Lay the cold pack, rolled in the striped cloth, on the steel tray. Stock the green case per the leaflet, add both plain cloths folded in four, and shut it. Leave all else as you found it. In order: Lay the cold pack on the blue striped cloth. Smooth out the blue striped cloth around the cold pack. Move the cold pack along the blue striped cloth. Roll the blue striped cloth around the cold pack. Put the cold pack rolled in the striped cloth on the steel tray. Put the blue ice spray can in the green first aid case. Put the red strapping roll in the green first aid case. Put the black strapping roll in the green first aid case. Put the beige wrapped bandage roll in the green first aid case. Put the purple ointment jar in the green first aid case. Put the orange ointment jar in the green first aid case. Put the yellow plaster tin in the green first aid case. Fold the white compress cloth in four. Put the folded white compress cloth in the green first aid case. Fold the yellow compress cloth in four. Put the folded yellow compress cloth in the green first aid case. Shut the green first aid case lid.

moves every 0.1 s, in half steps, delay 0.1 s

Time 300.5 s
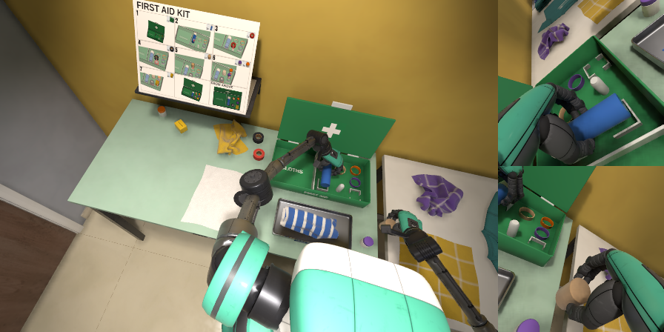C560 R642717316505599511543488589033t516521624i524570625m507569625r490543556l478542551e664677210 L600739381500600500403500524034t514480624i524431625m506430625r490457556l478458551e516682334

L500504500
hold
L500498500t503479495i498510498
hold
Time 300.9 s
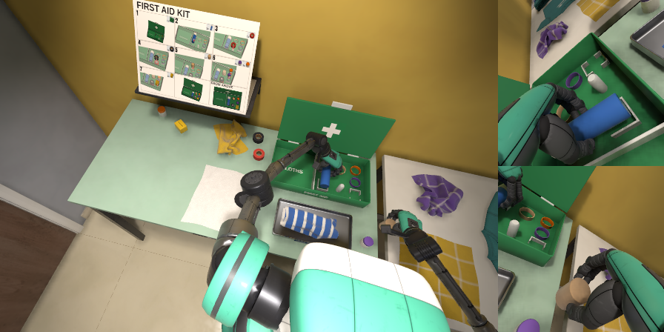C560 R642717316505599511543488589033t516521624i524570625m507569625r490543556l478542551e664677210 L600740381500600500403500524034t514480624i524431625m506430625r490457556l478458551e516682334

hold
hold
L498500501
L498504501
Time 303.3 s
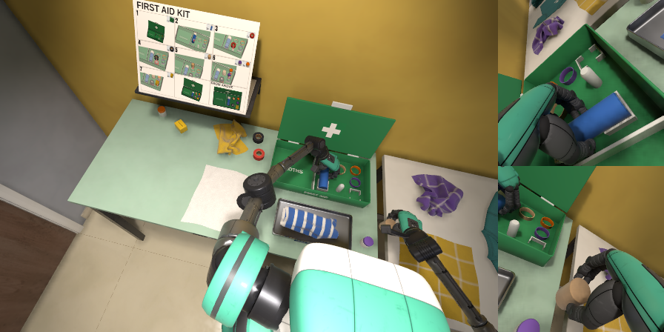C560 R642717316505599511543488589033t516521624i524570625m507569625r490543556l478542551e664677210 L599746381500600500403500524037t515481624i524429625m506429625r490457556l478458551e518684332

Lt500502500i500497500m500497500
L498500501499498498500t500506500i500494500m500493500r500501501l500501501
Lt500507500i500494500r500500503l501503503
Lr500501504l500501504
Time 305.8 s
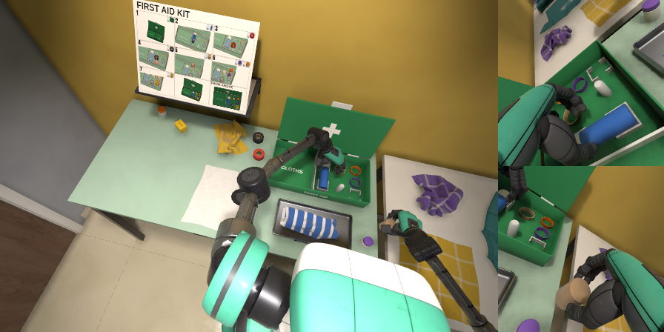C560 R642717316505599511543488589033t516521624i524570625m506569625r490543556l478542551e664677210 L599733381500600500403500523055t515488624i524418625m506418625r490460566l478461559e513680336

Rt501520495 L486460502500492500500m500491500
L472450505500486500500i500496500
L459454509500480500500
L447466513498474501500
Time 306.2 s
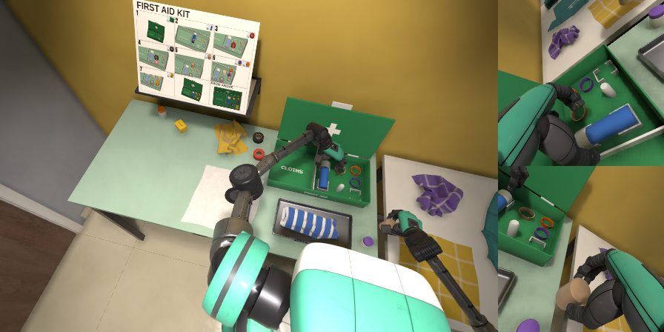C560 R642717316505599511543488589033t516521624i524570625m506569625r490543556l478542551e664677210 L593724382500600501401500513072t515497624i524409625m507409625r490460566l478461559e504678338

L436476517498472501500e426492505
L431482521500472500500
L433488520500470500500
L437496519500470500500
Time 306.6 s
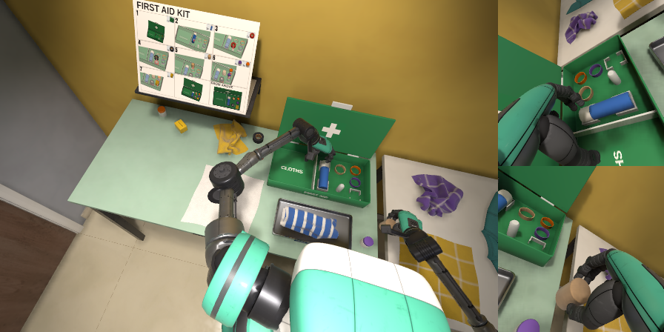C560 R642717316505599511543488589033t515521624i524570625m506569625r490543556l478542551e664677210 L581720385500600500400500495072t515497624i524409625m507409625r490460566l478461559e492677338

L437500519500468500500
L439500520498468501500
L439500520498468501500
L439500520500468500500
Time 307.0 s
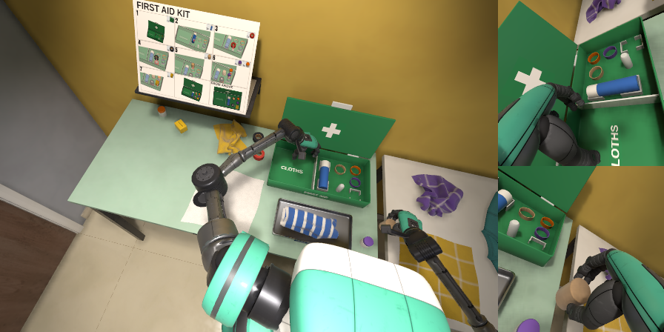C560 R642717316505599511543488589033t515521624i524570625m506569625r490543556l478542551e664677210 L566720390500600500405500468072t515497624i524409625m507409625r490460566l478461559e476677335

L439502520500468500500
L442502521500468500500
L442502523500468500500
L442502523500468500500e462484487
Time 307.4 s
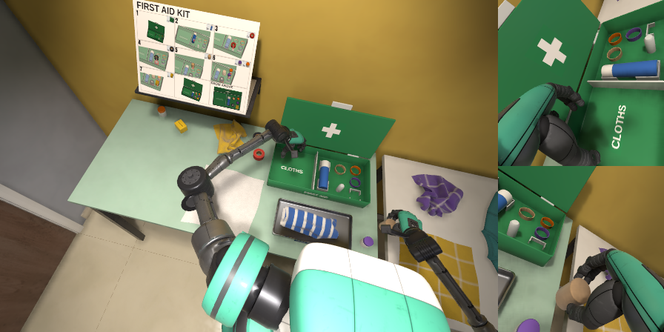C560 R642717316505599511543488589033t515521624i524570625m506569625r490543556l478542551e664677210 L554720394500600500416500446072t515497624i524409625m507409625r490460566l478461559e466676332

L442502523500468500500
L442502523500468500500
L444504523500470500500
L445506524500470500500
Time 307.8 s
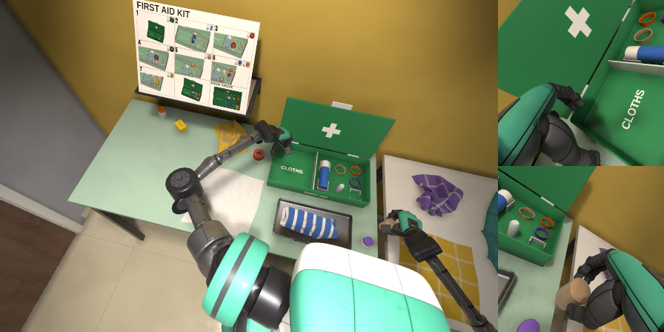C560 R642717316505599511543488589033t515521624i524570625m506569625r490543556l478542551e664677210 L541721400500600500430500428072t515497624i524409625m507409625r490460566l478461559e459673329

L445516524498470501500
L445526526501472502500
L448536528501474502500
L451540529500474500500
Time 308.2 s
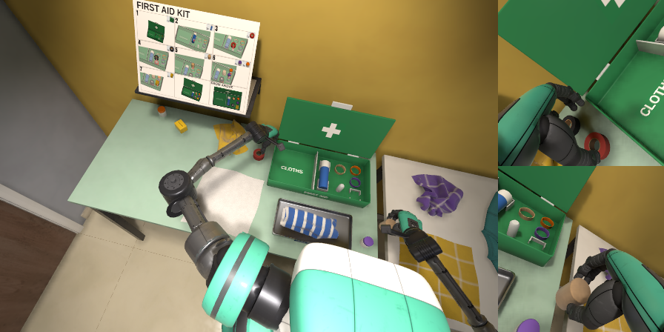C560 R642717316505599511543488589033t515521624i524570625m506569625r490543556l478542551e664677210 L530726405500600500447500415072t515497624i524409625m507409625r490460566l478461559e455673327

L463530523500480500500
L477520514500488500500
L489508506500494500500
hold
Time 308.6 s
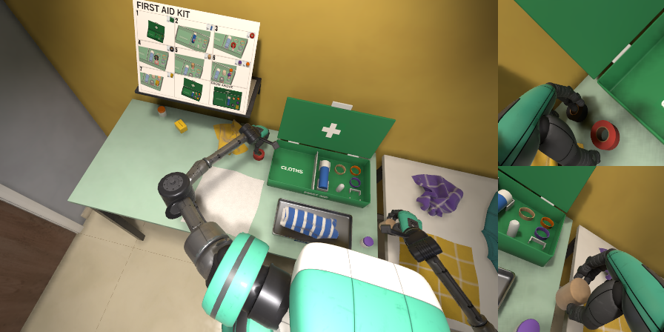C560 R642717316505599511543488589033t515521624i524570625m506569625r490543556l478542551e664677210 L524731409500600499456499410072t515497624i524409625m507409625r490460566l478461559e455674326

hold
hold
L502504499
L501510497
L501522497
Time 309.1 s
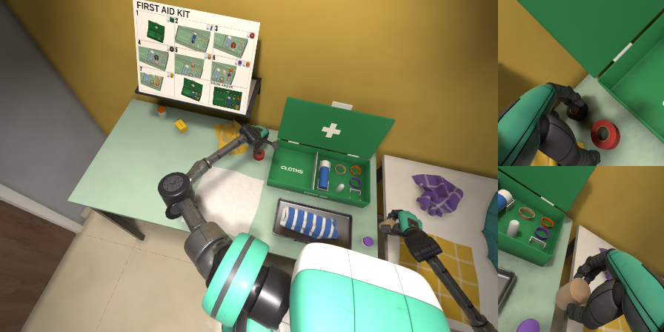C560 R642717316505599511543488589033t515521624i524570625m506569625r490543556l478542551e664677210 L524732408500600499456499410072t515497624i524409625m507409625r490460566l478461559e455674326

L501530496503500501500
L503534495
L501532497
L500532500
